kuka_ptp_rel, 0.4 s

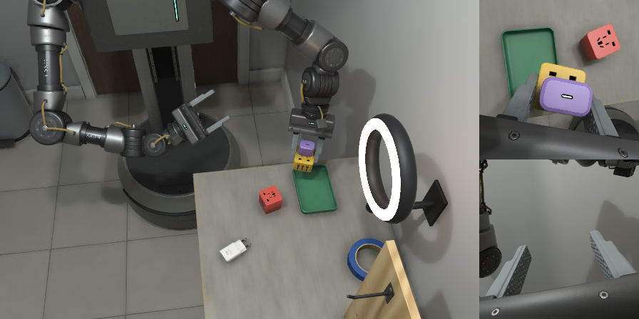R joints 48 12 -88 94 14 35 -86, 387 168 952, -18 86 47, 72 44 -53, 72. L joints 122 -6 129 109 60 -2 -26, 565 379 926, 39 -16 -91, -33 -94 3, 50. Torso joints 654. Camera 1277 119 1948, -58 7 -82, 12 99 0

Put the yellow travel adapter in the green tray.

R: PTP_REL {A1 -0.07, A2 0.02, A3 -0.07, A4 -0.03, A5 0.03, A6 0.09, A7 -0.11}
L: PTP_REL {A1 -9.22, A2 1.92, A3 -1.18, A4 -3.50, A5 1.23, A6 -15.35, A7 5.15}
L: GRIP(39.7)
SET_torso({t1 1.1})
